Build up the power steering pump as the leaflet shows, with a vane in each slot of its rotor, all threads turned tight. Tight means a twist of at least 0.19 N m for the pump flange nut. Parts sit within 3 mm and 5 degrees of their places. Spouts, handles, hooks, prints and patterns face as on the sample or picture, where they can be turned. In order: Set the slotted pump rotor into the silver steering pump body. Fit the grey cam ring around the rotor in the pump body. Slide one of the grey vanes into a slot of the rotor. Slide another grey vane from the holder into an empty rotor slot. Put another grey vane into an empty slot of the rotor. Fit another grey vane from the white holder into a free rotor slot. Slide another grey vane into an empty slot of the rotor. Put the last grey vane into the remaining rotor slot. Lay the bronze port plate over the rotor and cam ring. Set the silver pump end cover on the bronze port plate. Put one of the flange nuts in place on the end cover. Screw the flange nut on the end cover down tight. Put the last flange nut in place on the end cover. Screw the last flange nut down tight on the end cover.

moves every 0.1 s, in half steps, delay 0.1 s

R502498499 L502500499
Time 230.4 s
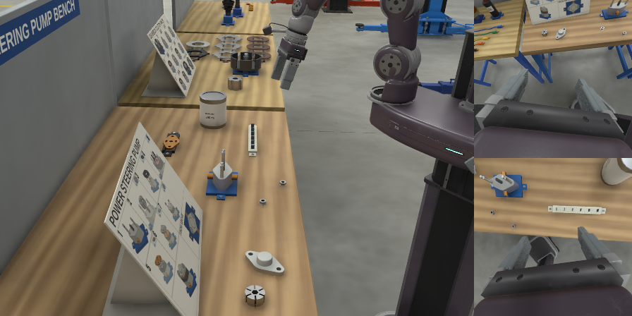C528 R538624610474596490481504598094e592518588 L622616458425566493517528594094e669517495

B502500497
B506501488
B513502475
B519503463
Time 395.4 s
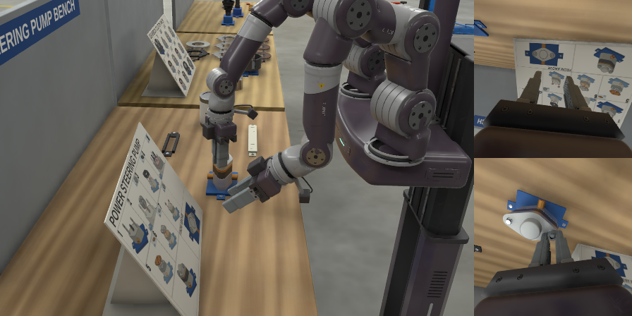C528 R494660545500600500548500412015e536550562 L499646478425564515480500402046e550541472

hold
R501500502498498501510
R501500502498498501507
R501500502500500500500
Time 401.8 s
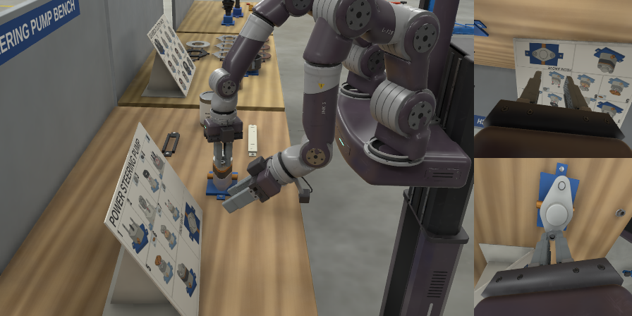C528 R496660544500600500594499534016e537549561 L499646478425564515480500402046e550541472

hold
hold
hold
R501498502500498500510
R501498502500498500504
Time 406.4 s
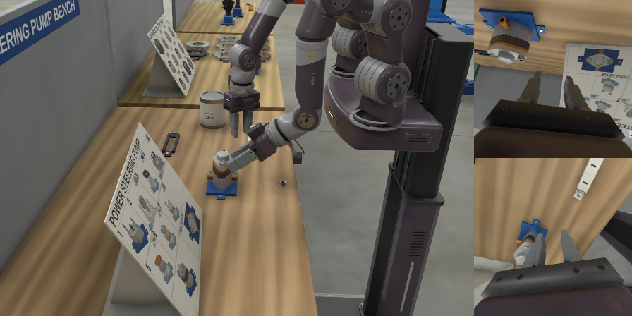C528 R510654579500600501587500549032e548543601 L500647523425564515480500402046e551541517

R584524439499506498500
R584524439497508500500
R580526443497508500500
R563536454
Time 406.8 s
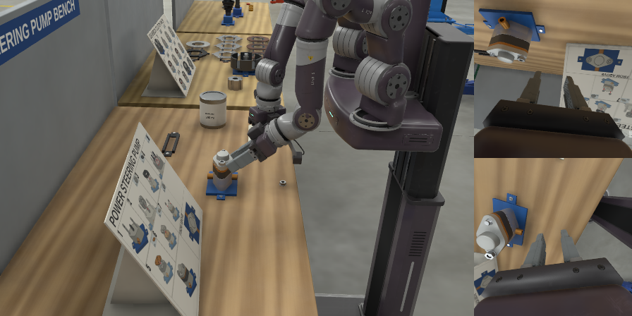C528 R528660565500600501590500544032e555544591 L500647523425564515480500402046e551541517

R544544469
R523538487
R506528498
R503514503
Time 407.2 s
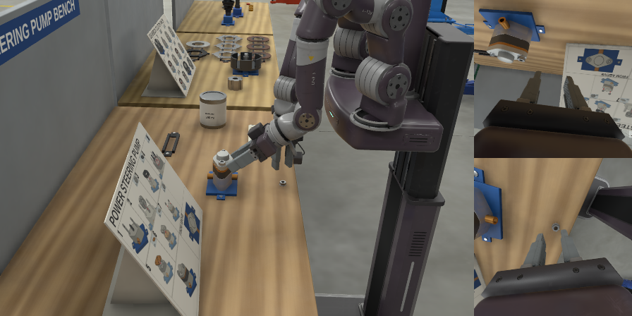C528 R538668557499600500591500542032e558550583 L500646523425564515480500402046e551541517

hold
hold
hold
R504510505
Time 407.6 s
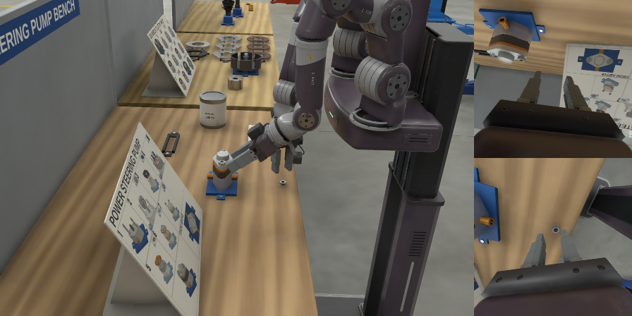C528 R538670558500600500591500542032e558551583 L500646523425564515480500402046e551541517

R505522509
R505536509
R505544509
R505538506
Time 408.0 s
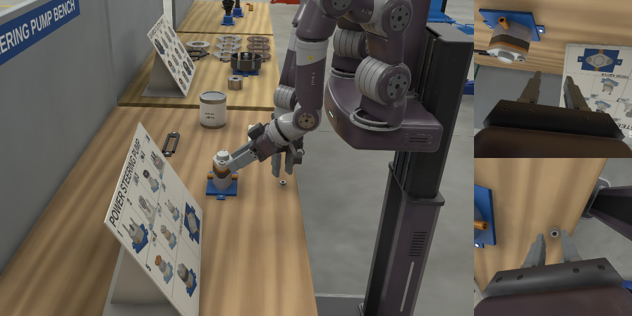C528 R538675559500600500591500542032e557554581 L500646523425564515480500402046e551541517

R503524503
R501510502
hold
hold
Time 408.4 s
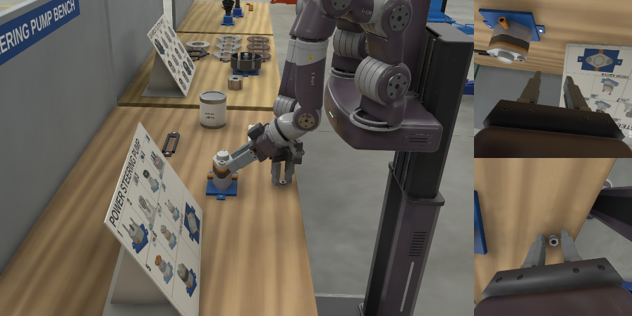C528 R539682559500600500591500542032e555559579 L500647523425564515480500402046e551541517

R503498503500500500468
hold
hold
hold
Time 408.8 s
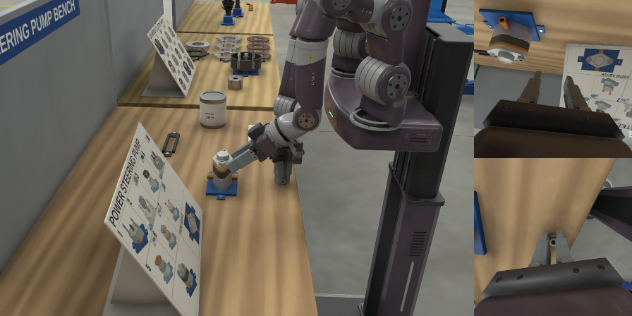C528 R539682559500600500591500542015e555559580 L500647523425564515480500402046e551541517

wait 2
R501488502
R498476501
R480464504500496500500
R458458508500490500500
R439452514500478500500
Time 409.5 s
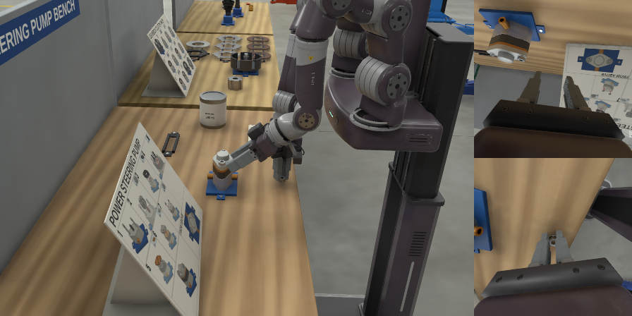C528 R537677559500600500590500543015e555556581 L500646523425564515480500402046e551541517

R426448514501468502500
R422446515501466502500
R422446515501466502500
R419446514501464502500
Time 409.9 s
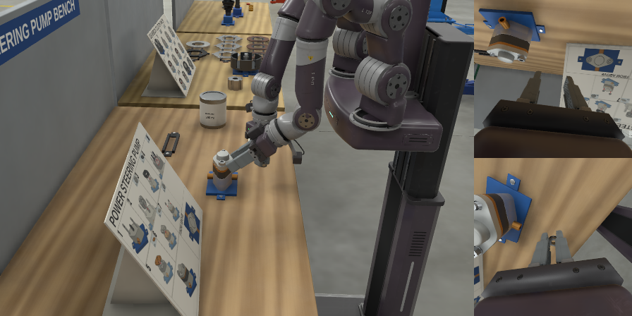C528 R521666562500600500579500561015e550551588 L500647523425564515480500402046e551541517

R420448516501464502500
R422448515501466502500
R426452514501470502500
R445480511498482501500
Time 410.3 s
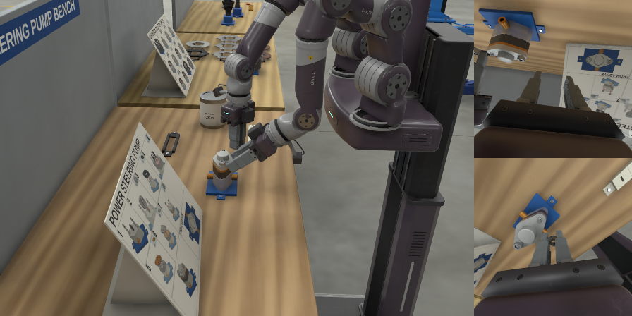C528 R503655565500600500560500580015e544549594 L500647523425564515480500402046e551541517

R465508508498494501500
R483520504
R497520503
R501512502
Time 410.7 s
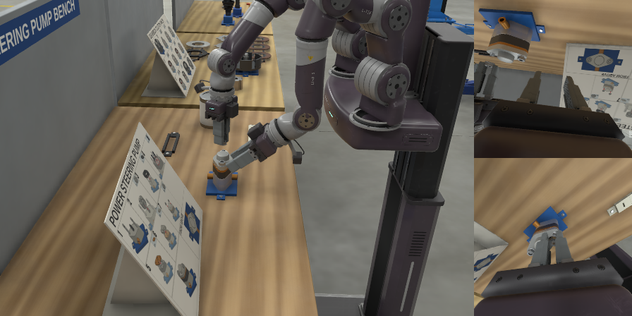C528 R494654566500600500553500585015e539553595 L500647523425564515480500402046e551541517

hold
hold
hold
R503500503
R504504505
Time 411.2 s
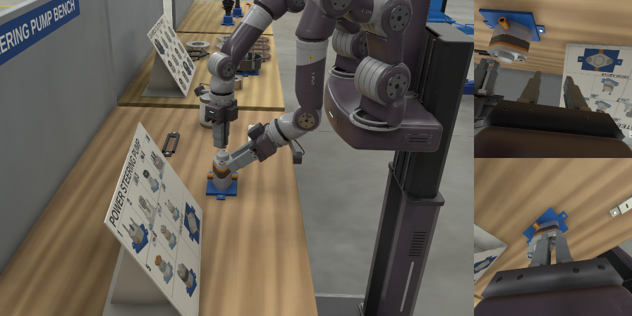C528 R494656566500600500553500585015e539554595 L500647523425564515480500402046e551541517

R505508506
R505510503
R504510502
R504508505
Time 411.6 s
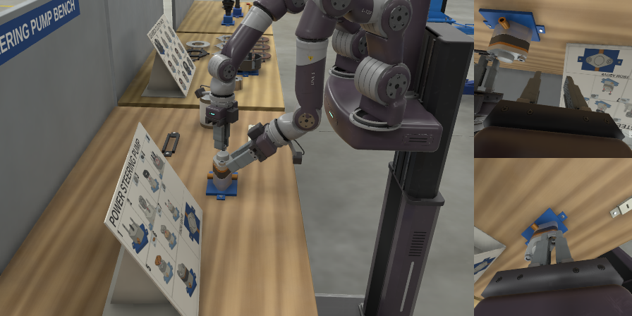C528 R494658567500600500553500585016e539554594 L500647523425564515480500402046e551541517

R503498503
hold
hold
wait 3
R505498506500546500500
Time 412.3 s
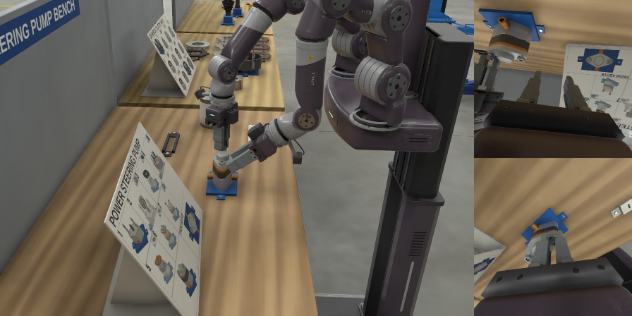C528 R494658567500600500553500585015e539555594 L500647523425564515480500402046e551541517

R506498508499592498500
R508498506499608498500
R508498506499610498500
R509498505499610498500
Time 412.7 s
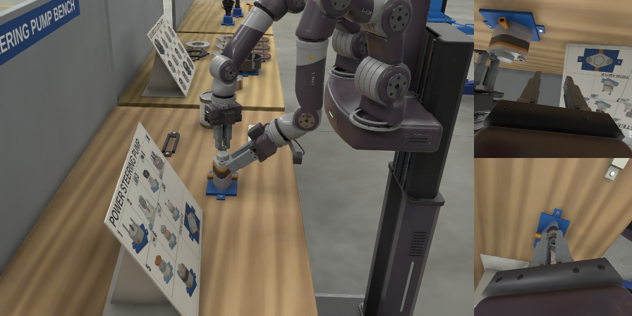C528 R495658567500600500594500535015e539554595 L500646523425564515480500402046e551541517

R508498504499610498500
R508498501497610497500
R508498501497610497500
R507498499499608498500
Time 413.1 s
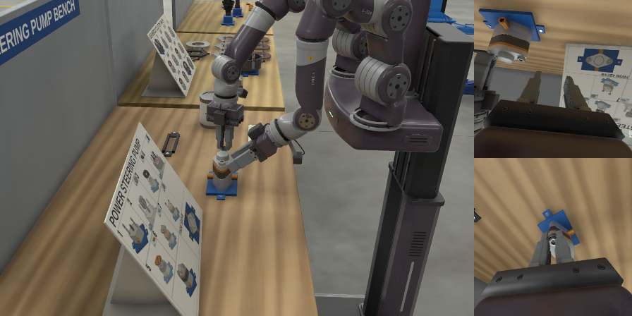C528 R497658567500600500588500453015e540553595 L500646523425564515480500402046e551541517

R506498498499602498510
R503498500497564500507
R503498503497522500500
R504498502
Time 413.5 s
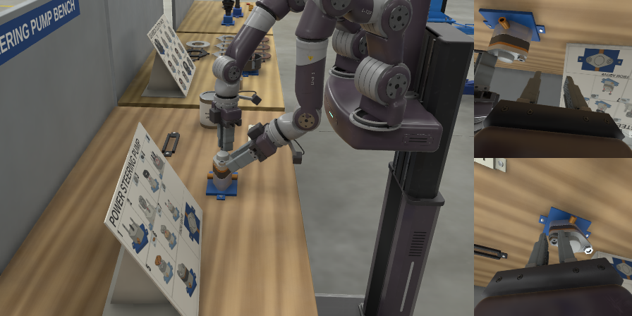C528 R497658567500600500547500412022e540553594 L500647523425564515480500402046e551541517

R503498500500492500500
R501498502500452500500
R499498506500410500500
R496498508501394502500
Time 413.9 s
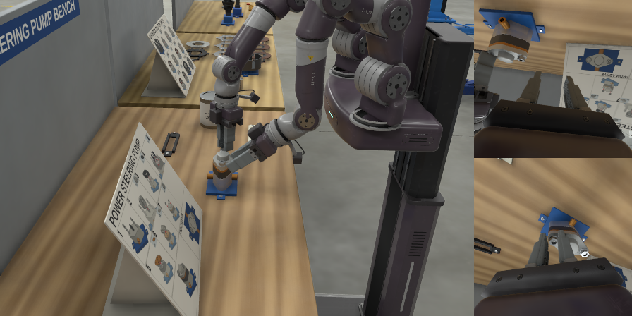C528 R497658567500600499567499426022e540553594 L500647523425564515480500402046e551541517

R495498507501392502500
R495498504501390502500
R497498503501390502500
R496498501500390500500
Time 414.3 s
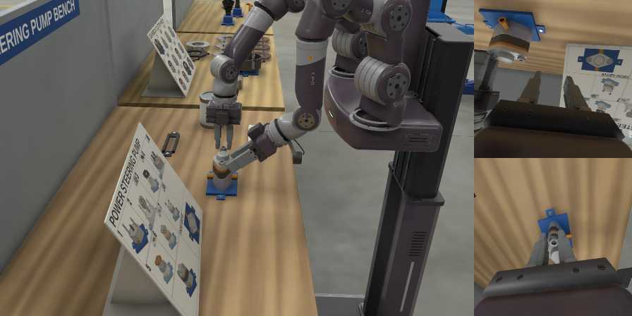C528 R496658568500600500600500500022e539554595 L500647523425564515480500402046e551541517

R497498500500390500500
R497498500500392503500
R496498498500400503478
R499498498500438500500
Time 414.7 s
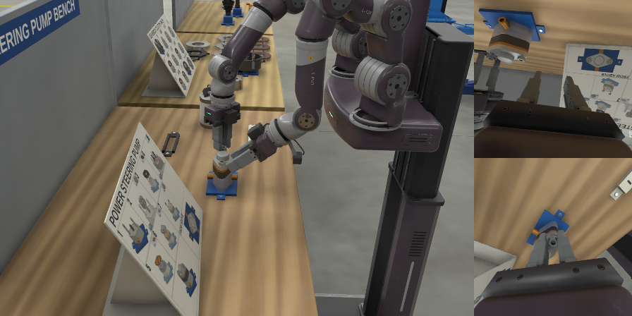C528 R494658567500600500568500574022e539554595 L500647523425564515480500402046e551541517

R503498500500478500500
hold
R505498503500508500500
R507498505500546500500
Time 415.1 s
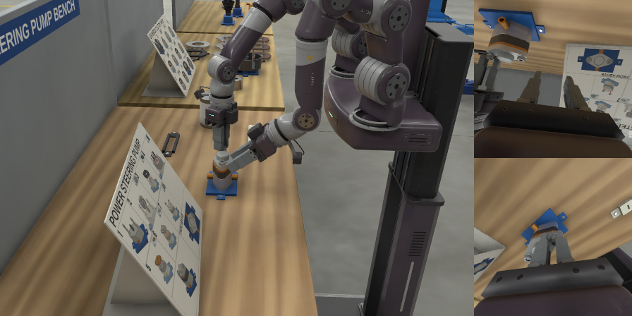C528 R494658567500600500554500584017e538555594 L500647523425564515480500402046e551541517

R508498506500588500500
R509498505499608498500
R509498505499612498500
R510498502499612498500
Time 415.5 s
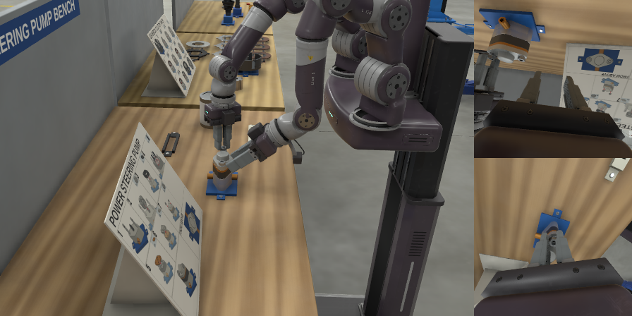C528 R495658568500600500594500535017e539554595 L500646523425564515480500402046e551541517

R508498501499608498500
R508498501499608498500
R507498499499610498500
R506498498499610498500
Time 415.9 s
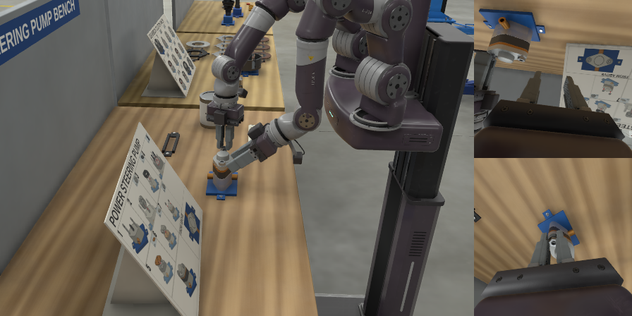C528 R497658568500600500589500454017e540554595 L500646523425564515480500402046e551541517

R505498496496602498510
R502498499497564500505
hold
R504498502499504498500
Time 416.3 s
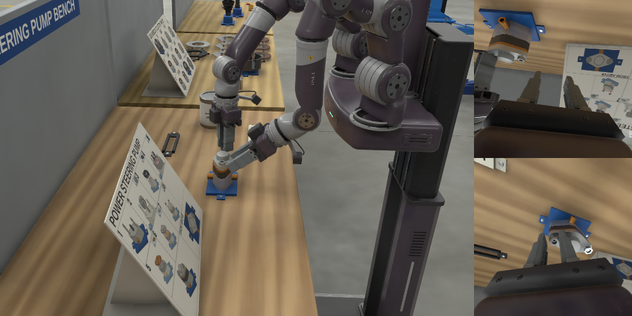C528 R497658567500600500547500412022e540553594 L500647523425564515480500402046e551541517

R504498502498492501500
R501498504498452501500
R499498506500412500500
R498498507501396502500
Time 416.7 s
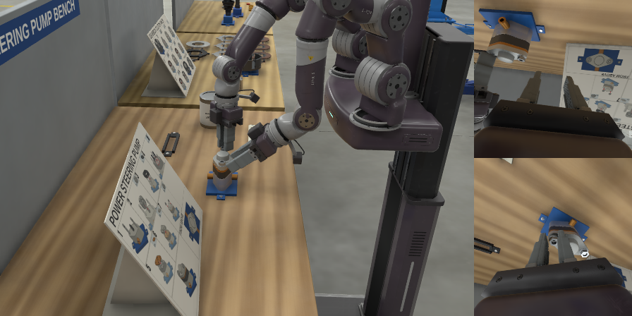C528 R497658567500600499567499426022e540553595 L500646523425564515480500402046e551541517

R497498505501390502500
R495498504501390502500
R494498502501392502500
R496498501501390502500
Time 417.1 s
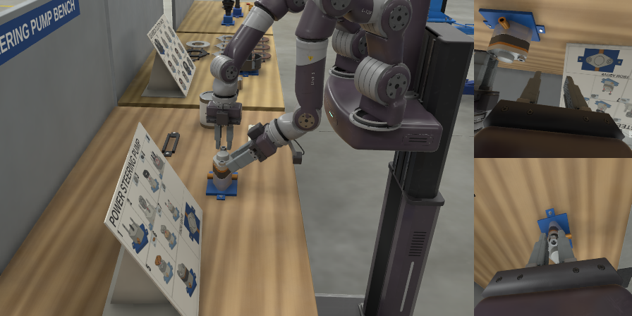C528 R496658568500600500600500500022e539554595 L500647523425564515480500402046e551541517

R497500500500390500500
R497500500500390500500
R497498500500398503500
R499496498500438503500
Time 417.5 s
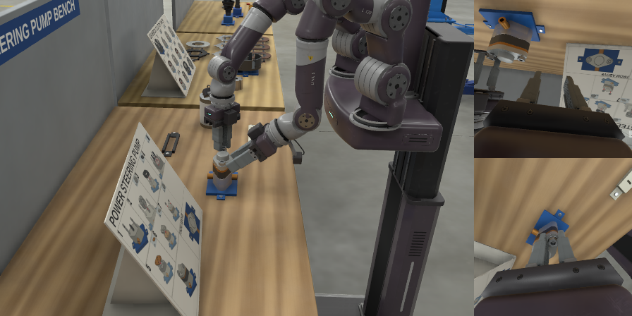C528 R494659567501600500567499574022e538555594 L500647523425564515480500402046e551541517

R501498502500480500500
R501498502
hold
R503498503498500501478
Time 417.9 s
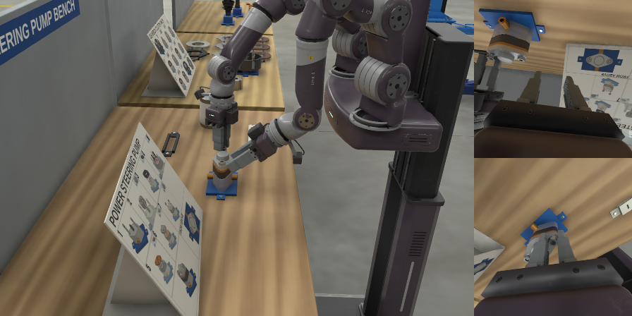C528 R494658567501600500553499585022e538555594 L500647523425564515480500402046e551541517

hold
hold
hold
R505498503502508499500
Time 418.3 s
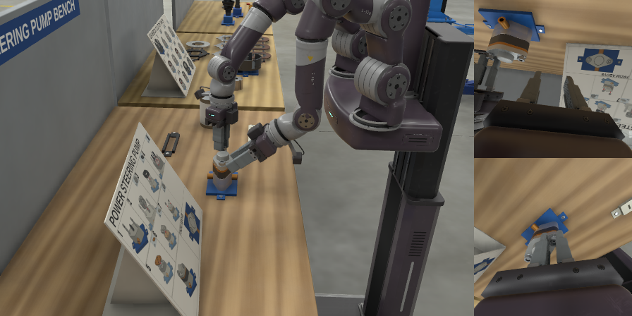C528 R494658567500600499553500585017e539555595 L500647523425564515480500402046e551541517

R507498505502546499500
R508498506500588500500
R509498505499606498500
R509498505499608498500
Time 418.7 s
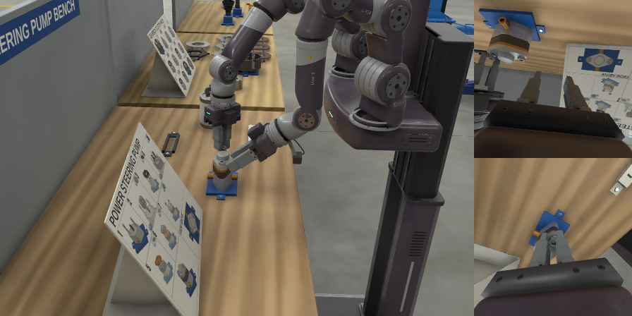C528 R495658567500600500585500553017e539554595 L500646523425564515480500402046e551541517

R510498502499610498500
R510498502499610498500
R508498501497610497500
R507498499497610497500
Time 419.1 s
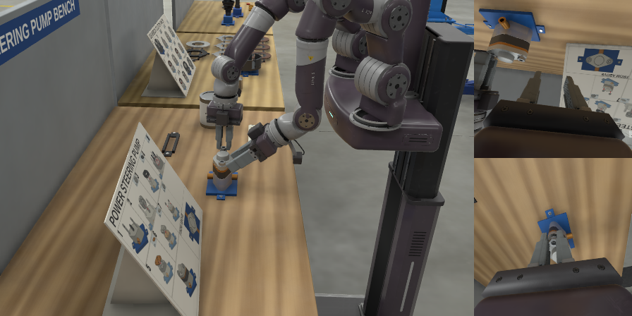C528 R496659568500600500596501473017e540554595 L500647523425564515480500402046e551541517

R506498498497610497500
R505498496496602498510
R502498499497562500505
R503498503499514498500
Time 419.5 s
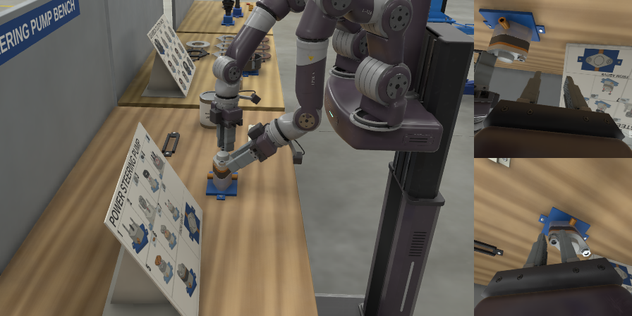C528 R497659567500600500551500414027e540553594 L500647523425564515480500402046e551541517

R503498503499458498500
R499498506500412500500
R498498507501394502500
R497498505500390503500
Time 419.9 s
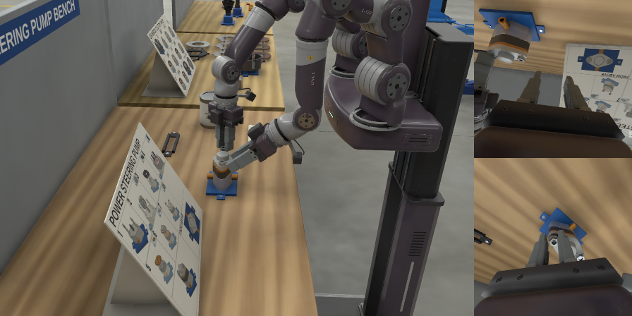C528 R497659567501600500581499441022e540554595 L500647523425564515480500402046e551541517

R495498504498390501500
R494498502501390502500
R496498501501390502500
R497498500501390502500
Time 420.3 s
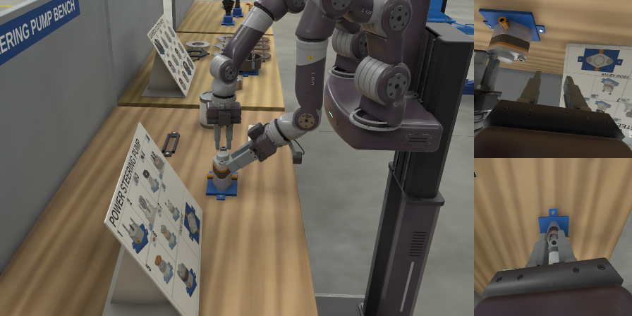C528 R495658568500600500598500521022e539554595 L500647523425564515480500402046e551541517

R497498500501390502500
R499498498501398502478
R500498500500438500500
R503498503500480500500
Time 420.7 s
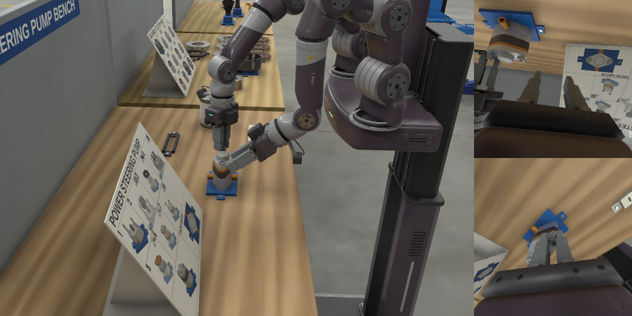C528 R494658567500600500556500583017e539555594 L500647523425564515480500402046e551541517

hold
R504498505500508500500
R507498505500548500500
R508498506499588498500
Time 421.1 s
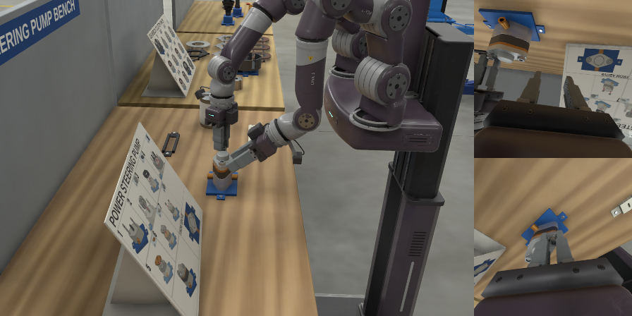C528 R494658567500600500559500581017e538555594 L500647523425564515480500402046e551541517

R508498506499608498500
R509498505499610498500
R508498504499610498500
R510498502499610498500
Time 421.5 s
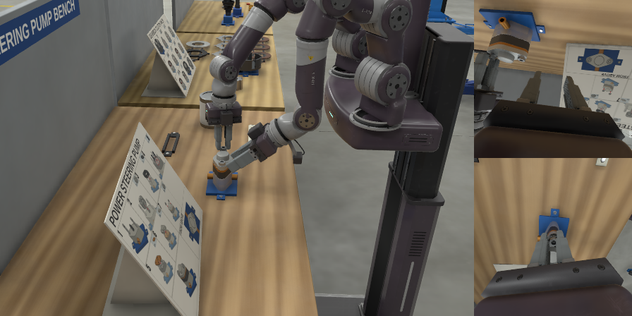C528 R495659568500600500599500515017e539554595 L500646523425564515480500402046e551541517

R508498501499610498500
R507498499499610498500
R506498498499610498500
R506498498499602498510
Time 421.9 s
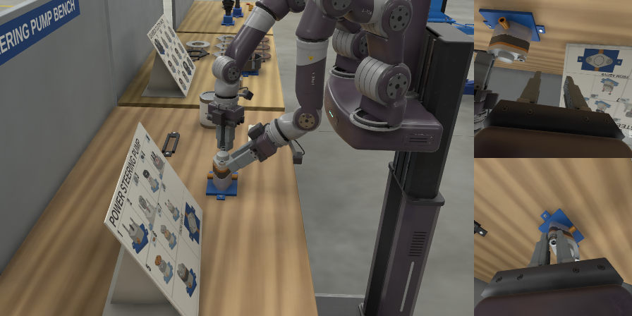C528 R497659567500600500577500436017e540554594 L500646523425564515480500402046e551541517

R503498500497562500505
R501498502497522500500
hold
R503498500499492498500
